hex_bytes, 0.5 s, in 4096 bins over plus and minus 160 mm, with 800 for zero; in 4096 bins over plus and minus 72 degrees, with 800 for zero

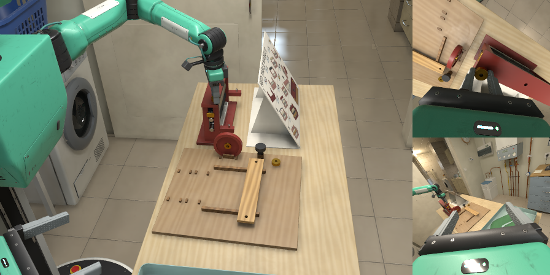R -244 539 459, 78 16 60, 59 11 -80, 110. L -20 786 1285, 0 100 0, -15 0 99, 29. Base. Camera 984, -4 60 80, 100 7 0

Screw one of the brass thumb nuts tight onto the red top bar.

8008008008008008000007FE7FC80280D802B02A2F800800800
